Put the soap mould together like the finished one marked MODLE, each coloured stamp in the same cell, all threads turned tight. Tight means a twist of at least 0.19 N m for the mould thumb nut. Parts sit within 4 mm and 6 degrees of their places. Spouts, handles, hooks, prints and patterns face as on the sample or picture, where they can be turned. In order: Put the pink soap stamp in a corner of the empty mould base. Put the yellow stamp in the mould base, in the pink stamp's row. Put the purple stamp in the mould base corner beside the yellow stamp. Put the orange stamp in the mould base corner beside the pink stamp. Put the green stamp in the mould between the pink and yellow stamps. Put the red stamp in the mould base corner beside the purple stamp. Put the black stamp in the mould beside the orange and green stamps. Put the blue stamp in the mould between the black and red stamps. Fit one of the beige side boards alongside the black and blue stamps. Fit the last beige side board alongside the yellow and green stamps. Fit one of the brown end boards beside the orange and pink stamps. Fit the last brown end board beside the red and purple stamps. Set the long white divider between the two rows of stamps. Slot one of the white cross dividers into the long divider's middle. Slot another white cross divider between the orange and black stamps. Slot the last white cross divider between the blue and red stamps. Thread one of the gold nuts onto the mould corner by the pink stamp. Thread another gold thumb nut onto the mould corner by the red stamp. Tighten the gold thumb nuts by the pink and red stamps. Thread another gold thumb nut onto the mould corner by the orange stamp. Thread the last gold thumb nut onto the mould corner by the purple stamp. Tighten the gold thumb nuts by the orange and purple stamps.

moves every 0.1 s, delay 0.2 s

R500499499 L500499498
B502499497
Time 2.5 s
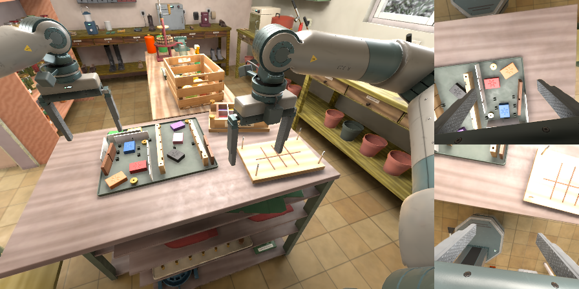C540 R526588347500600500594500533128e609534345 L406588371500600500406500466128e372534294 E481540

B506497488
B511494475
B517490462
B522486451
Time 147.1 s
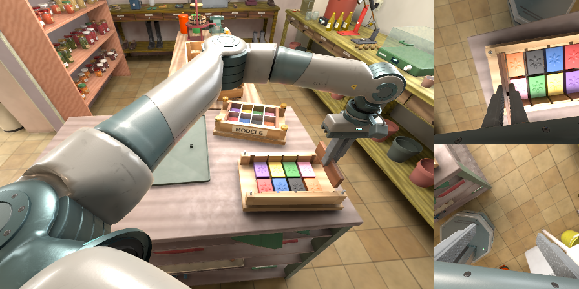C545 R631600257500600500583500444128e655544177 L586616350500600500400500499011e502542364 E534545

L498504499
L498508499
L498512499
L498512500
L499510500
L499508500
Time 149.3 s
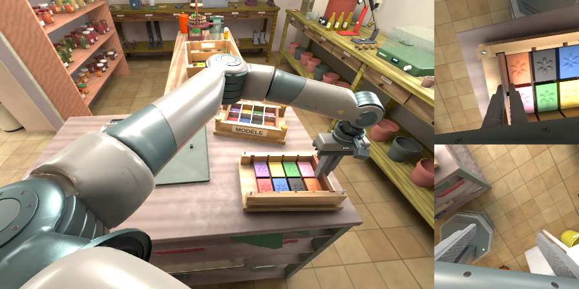C545 R631600257500600500583500444128e655544177 L586633349500600500400500499011e503553364 E534545

L499501500500500500509
hold
hold
L498497499
L498492500
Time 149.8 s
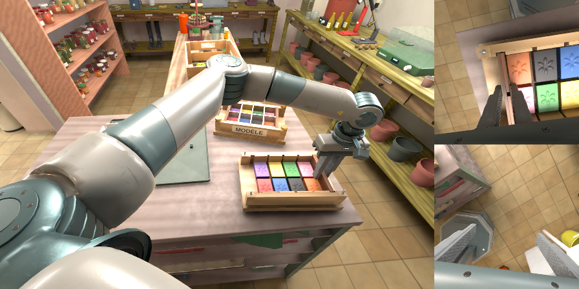C545 R631600257500600500583500444128e655544177 L586633349499600500400499499020e503553363 E534545

L498483500
L498468500500498499500
L496455500500496500500
L486453501500492500500
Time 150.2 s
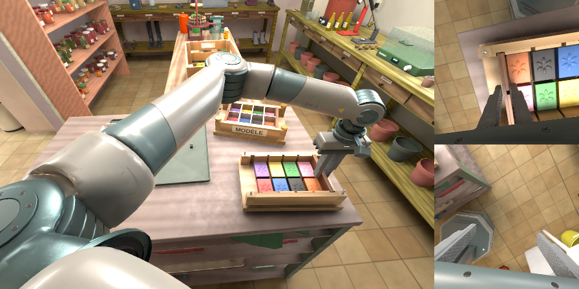C545 R631600257500600500583500444128e655544177 L586627349500600500400500498020e503550364 E534545

L473461503500488500500
L457475505500484500500
L445486507500480500500e452487519
L440494508500477500500
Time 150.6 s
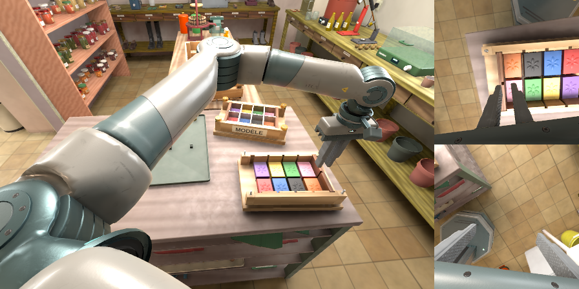C545 R631600257500600500583500444128e655544177 L579616350500600501401500487020e496542367 E534545

L439498507500476500508
L441499506499475500500
L441499506499475501500
L441499507499475501500
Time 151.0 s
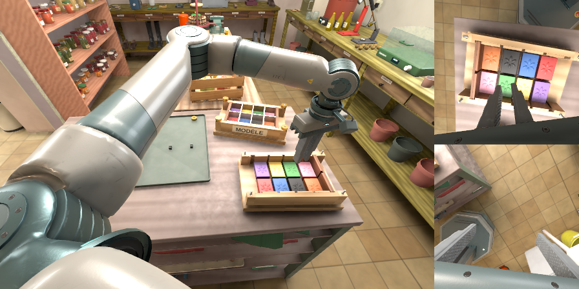C545 R631600257500600500583500444128e655544177 L560614353501600501408501461020e478540373 E534545

L441500507500475501500
L441500507500475500500
L441500507500476500500e445497502
L441499507499476500500
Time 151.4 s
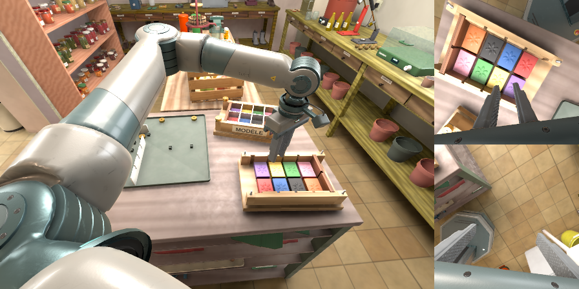C545 R631600257500600500583500444128e655544176 L539614355500600501425501434028e459540376 E534545

L441499507499476501500
L441499507499475501500
L441500507500475501500
L441499507500475500500
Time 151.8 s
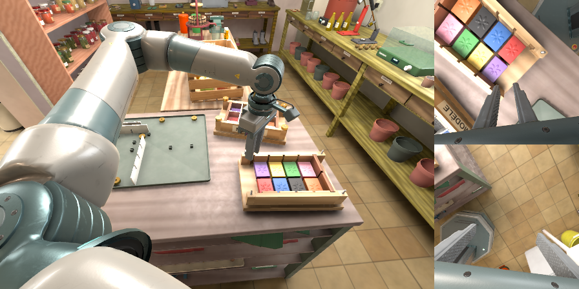C545 R631600257500600500583500444128e655544176 L523614358500600500443500418028e440539375 E534545

L441499507500476500500
L442499507500476500500e441502483
L442499507500475501500
L442499507500475501500
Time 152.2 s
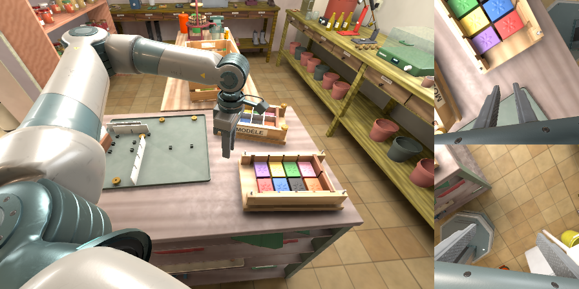C545 R631600257500600500583500444128e656544176 L504614360500600500469500405028e419541371 E534545

L445500506500476501500
L460500504500483500500
hold
L493499500
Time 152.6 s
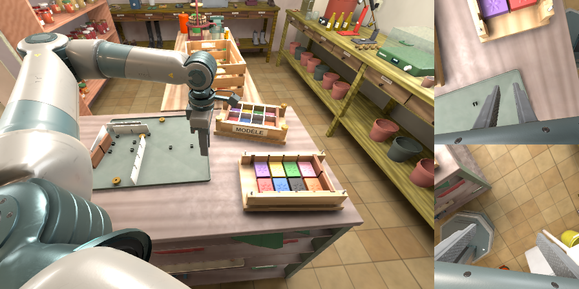C545 R631599257500600500583500444128e656544177 L486614362500600500495500400028e401543363 E534545

hold
hold
hold
hold
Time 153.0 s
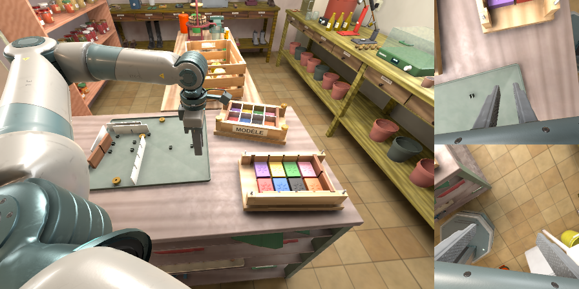C545 R631600257500600500583500444128e656544177 L484614363500600500498500400028e399543362 E534545

hold
hold
hold
L482500501500492500500
L463500504500484500500
